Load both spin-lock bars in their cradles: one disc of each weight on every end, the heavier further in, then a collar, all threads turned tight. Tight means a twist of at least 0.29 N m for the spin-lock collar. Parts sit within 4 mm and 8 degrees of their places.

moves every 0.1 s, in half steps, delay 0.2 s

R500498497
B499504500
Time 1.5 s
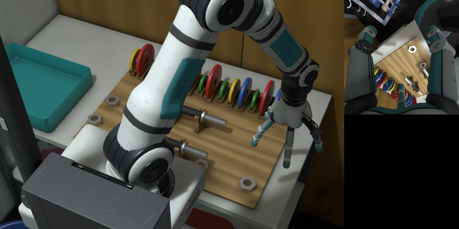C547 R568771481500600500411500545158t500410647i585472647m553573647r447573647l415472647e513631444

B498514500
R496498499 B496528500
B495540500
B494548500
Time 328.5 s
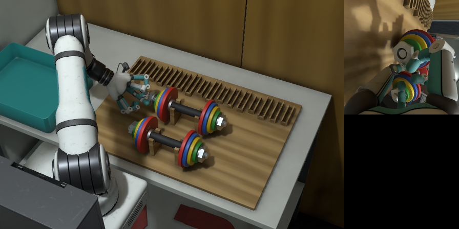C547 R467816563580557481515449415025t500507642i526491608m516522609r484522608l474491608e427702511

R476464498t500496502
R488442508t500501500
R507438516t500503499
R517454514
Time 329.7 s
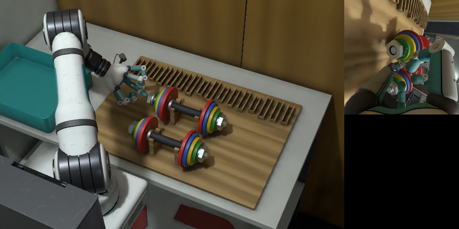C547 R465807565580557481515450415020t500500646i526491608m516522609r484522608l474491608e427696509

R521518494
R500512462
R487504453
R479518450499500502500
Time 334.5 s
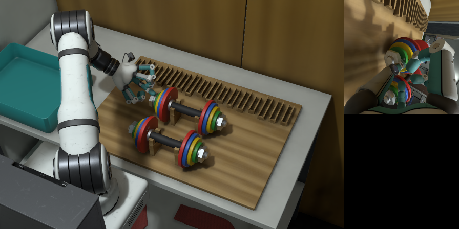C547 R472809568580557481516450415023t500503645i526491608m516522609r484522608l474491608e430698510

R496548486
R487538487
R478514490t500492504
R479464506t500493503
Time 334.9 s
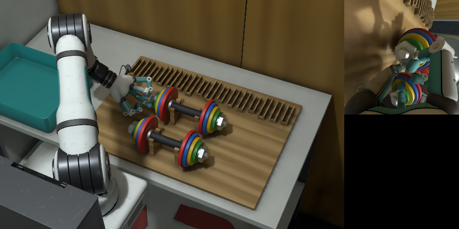C547 R469819561580557481516450415024t500505644i526491608m516522609r484522608l474491608e428701511

R493420528t500499501
R524430556t500501500
R550466569
R547500538t500501499
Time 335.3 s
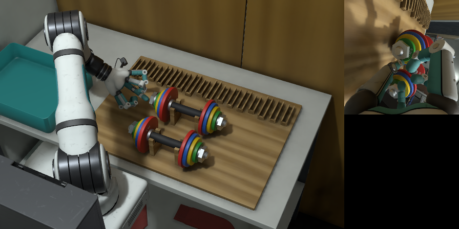C547 R466809565579558481516450415022t500498648i526491608m516522609r484522608l474491608e427698510

R525516492
R500512462
R487504453
R480518448
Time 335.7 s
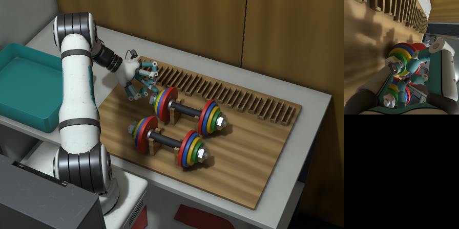C547 R474810571579558481516450415021t500500647i526491608m516522609r484522608l474491608e432701512

R484534456t500497502
R490544474
R496548486t500494504
R489538488t500492505
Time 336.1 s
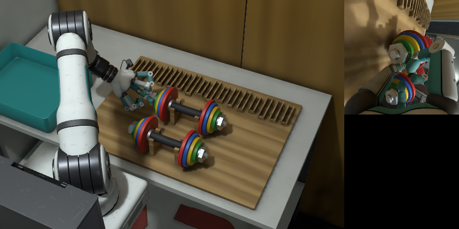C547 R470813562580557481516450415024t500505643i526491608m516522609r484522608l474491608e429698510

R478518490t500491505
R474482494t500493504
R479448504t500499500
R497436513t500502499
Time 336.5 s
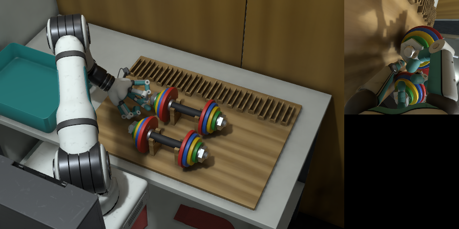C547 R466820560580557481516450415022t500498648i526491608m516522609r484522608l474491608e427702512

R515444517t500503498
R519468508t500502499
R515488497
hold
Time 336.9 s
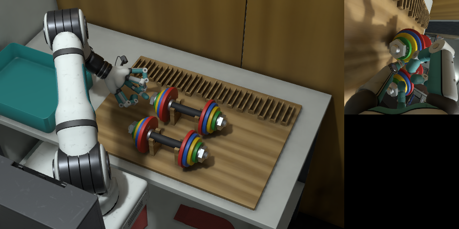C547 R466809563579558481516450415021t500499647i526491608m516522609r484522608l474491608e427696508

hold
hold
R521494535
R538492567
R537506540500502500500
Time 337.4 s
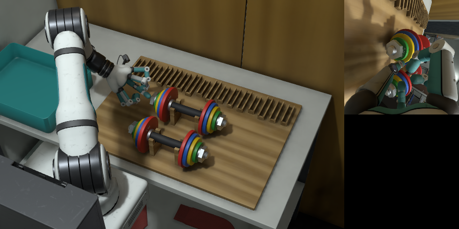C547 R468807563579558481516450415021t500500647i526491608m516522609r484522608l474491608e428695508

R522518495
R502512466
R487504459
R481512456
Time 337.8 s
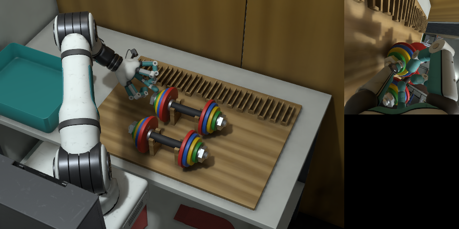C547 R474809571579558480515450415021t500500647i526491608m516522609r484522608l474491608e432700511

R483524461
R490536471t500496502
R495542483t500495503
R503544497t500493504
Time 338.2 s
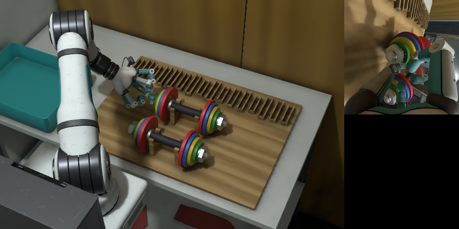C547 R472810564580557480515450415023t500503645i526491608m516522609r484522608l474491608e430697510

R505544507
R495538506t500491505
R484524500
R474480491t500495503
